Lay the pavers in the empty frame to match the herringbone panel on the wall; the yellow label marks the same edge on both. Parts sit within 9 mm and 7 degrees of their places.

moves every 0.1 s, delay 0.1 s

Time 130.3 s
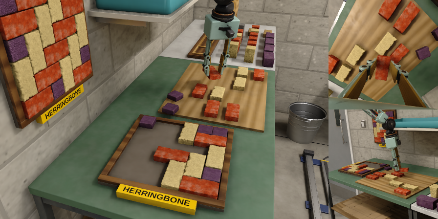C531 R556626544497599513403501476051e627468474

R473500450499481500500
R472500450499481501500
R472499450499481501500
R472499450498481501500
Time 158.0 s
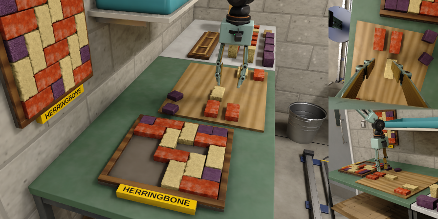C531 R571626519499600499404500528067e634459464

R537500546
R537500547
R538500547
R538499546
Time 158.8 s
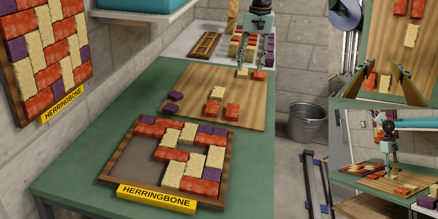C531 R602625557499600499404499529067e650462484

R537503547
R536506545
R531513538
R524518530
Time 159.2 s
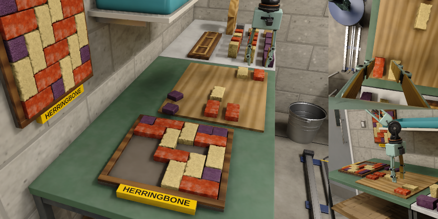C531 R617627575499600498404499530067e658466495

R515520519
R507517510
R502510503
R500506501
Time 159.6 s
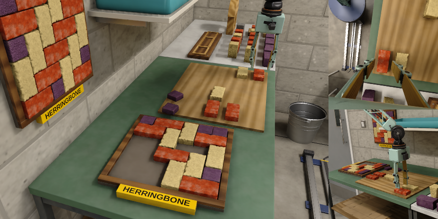C531 R622634582499600499404500530067e660471503

hold
R500500500501500499500
hold
hold
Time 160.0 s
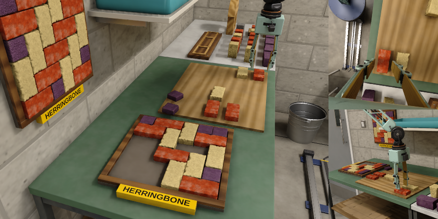C531 R622635582500600500404500529067e660472503

R499508500
R499514500500501501500
R499516500
R500511500
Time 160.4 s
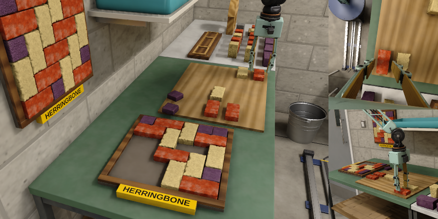C531 R622639582500600500405500530067e659473504

R500507499
R500505500
R500501500
hold
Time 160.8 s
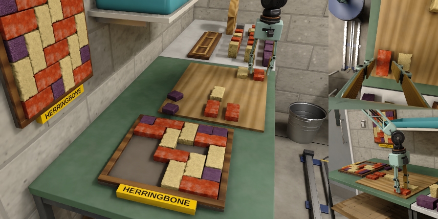C531 R622641582500600500405500530067e659474505

R500500500500500500474
R500500500
hold
hold
hold
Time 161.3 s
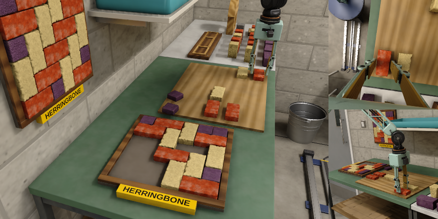C531 R622641582500600500405500530052e659475505

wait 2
R500499500
R500497500
R500489500
R499479499
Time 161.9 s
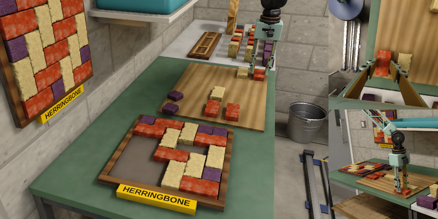C531 R622641582500600500405500530051e659474505

R494470491500497500500
R488468482500494500500
R479473469500490499500
R473483459499487499500
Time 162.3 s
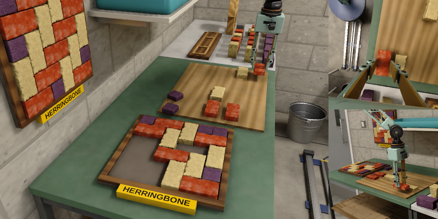C531 R620631579499600501404499527051e660468499

R469493453499486499500
R469497452499486500500
R468499452499486501500
R469499452498485501500
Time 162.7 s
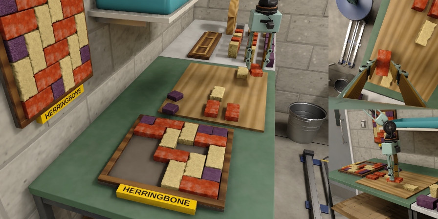C531 R608626561501600502400500508051e654462486

R468500452498485500500
R468500452498485500500
R468499452498485500500
R469499452498486501500
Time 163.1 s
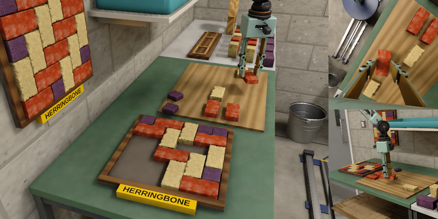C531 R595626541501600502401501487051e647458475

R468500452498486501500
R468500453498485501500
R468499453498485501500
R469500452498486501500
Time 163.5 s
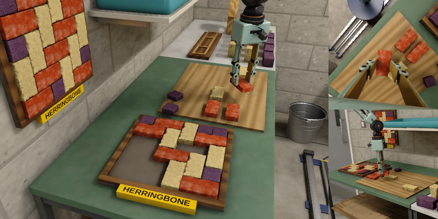C531 R582626522501600502406501466051e641456465

R468500452498486501500
R468500452499485501500
R468500452498485500500
R468500452498485501500
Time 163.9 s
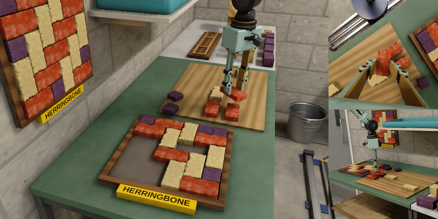C531 R569626502501600502415501447051e634455454

R467500453498486501500
R468499453498486501500
R468500452499485501500
R468500452499485501500
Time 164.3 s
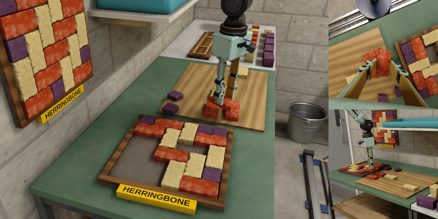C531 R556626482501600501428501431051e627455444

R467500452498485501500
R468500452498485501500
R468500452498485501500
R468499452499486501500
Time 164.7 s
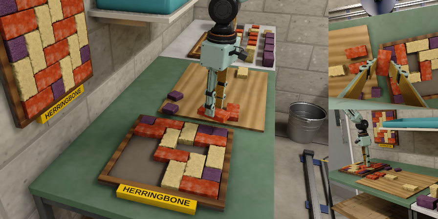C531 R543626463501600501444502417051e620457434

R467502453498486501500
R468505454498486501500
R473510460498488501500
R478513467499490501500
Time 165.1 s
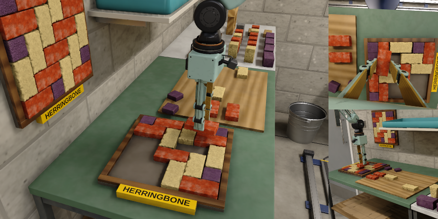C531 R531627443501600501462501407051e612460424

R485515479499493501500
R491513489
R497509496
R499505500499499501500
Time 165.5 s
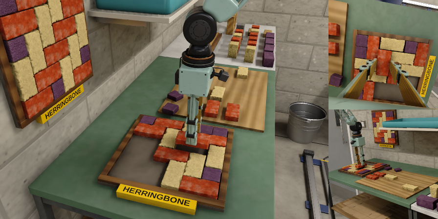C531 R524633433501600501472501404051e605465419

R500500501
hold
hold
R500500500
R500502500500501500500
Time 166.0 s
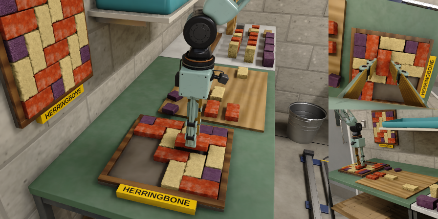C531 R524634433500600500473500404051e605465419

R500503500
R500505500
R500505500
R500506500
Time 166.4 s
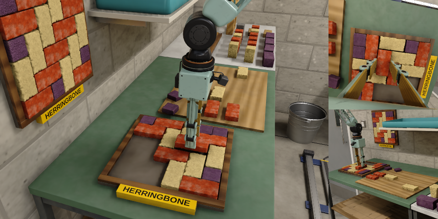C531 R524635433500600500472500404051e604466419

R500505500
R500505500
R500505500
R500505500
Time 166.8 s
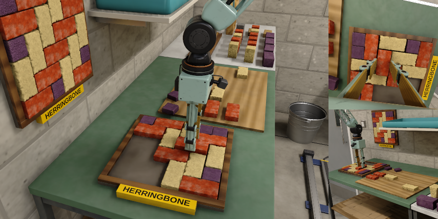C531 R524638433500600500472500404051e603467420

R499504499
R499502499
R500501500
hold
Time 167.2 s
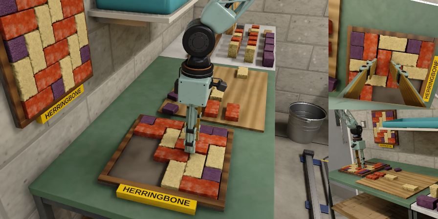C531 R523640433500600500472500404051e602468420

hold
hold
R500501500500500500510
R500501500500500500509
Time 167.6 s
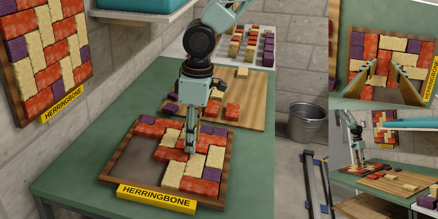C531 R524640433500600500472500404051e602468420

hold
hold
hold
R499492500
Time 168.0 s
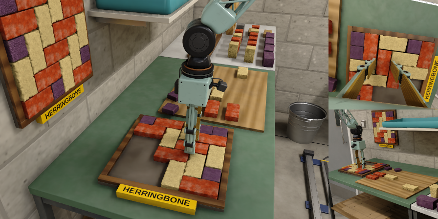C531 R524640433500600500472500404060e602468420

R499482502500500500506
R497472512500501502500
R494470525501502503500
R491475540501504505500
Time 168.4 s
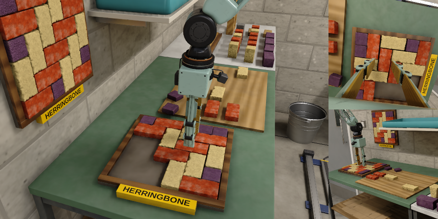C531 R523632436498600500471500404066e605465420

R488485550502505506500
R487494557503506507500
R486498558503506507500
R487500559504506507500
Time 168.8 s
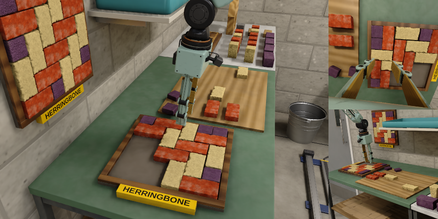C531 R518626457490599503465499406067e610463429

R487501559504506507500
R487503558505506508500
R487505558505506508500
R488512550505505507500
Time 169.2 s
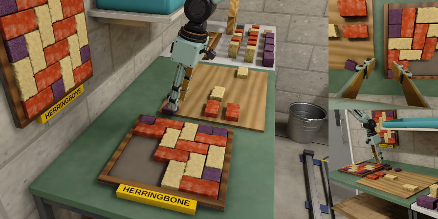C531 R512627480482598507457499410066e610465440

R490517541504504505500
R494520526504503504500
R497518514
R499512504
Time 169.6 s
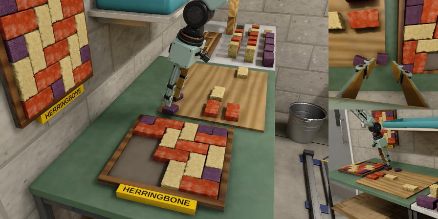C531 R509633495476596512453499412066e607471448

R499508501
hold
R500500500
hold
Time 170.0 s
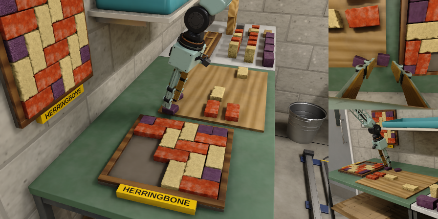C531 R509636496476596513452500412066e606472449

hold
R500506501
R500511502
R500514502
R500512500
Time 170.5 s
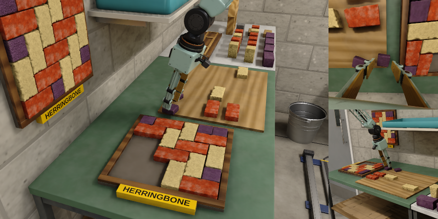C531 R509638496476596513452500412066e605473450

hold
R500504500
hold
R500500500500500500474
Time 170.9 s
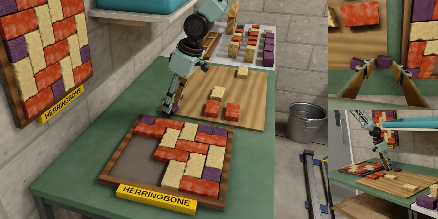C531 R509641496476596513452500412067e603475450

hold
hold
hold
hold
